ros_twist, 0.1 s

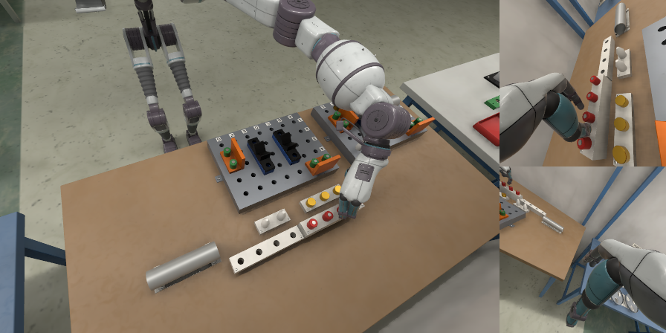R 542 -404 316, 0 0 -100, 100 0 0, 119, tips 21 -14 152, 30 130 154, 6 130 155. L 1072 355 92, 22 14 -97, -64 77 -4, 22, tips 21 -29 153, 22 -87 155, 8 -54 93. Base. Camera 1169 -41 674, -45 27 -85, 38 92 9

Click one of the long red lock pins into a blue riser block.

right_twist: {linear: {x: 0.000, y: 0.000, z: 0.000}, angular: {x: 0.00, y: 0.00, z: 0.00}}
right_gripper: {position: 0.119}
right_thumb: {thumb_x: 0.000, thumb_y: 0.000, thumb_z: 0.000}
right_index: {index_x: 0.000, index_y: 0.000, index_z: 0.000}
right_middle: {middle_x: 0.000, middle_y: 0.000, middle_z: 0.000}
left_twist: {linear: {x: 0.001, y: 0.001, z: -0.032}, angular: {x: 0.00, y: 0.00, z: 0.00}}
left_gripper: {position: 0.022}
left_thumb: {thumb_x: 0.000, thumb_y: 0.000, thumb_z: 0.000}
left_index: {index_x: 0.000, index_y: 0.000, index_z: 0.000}
left_middle: {middle_x: 0.000, middle_y: 0.000, middle_z: 0.000}
cmd_vel: {linear: {x: 0.000, y: 0.000}, angular: {z: 0.00}}
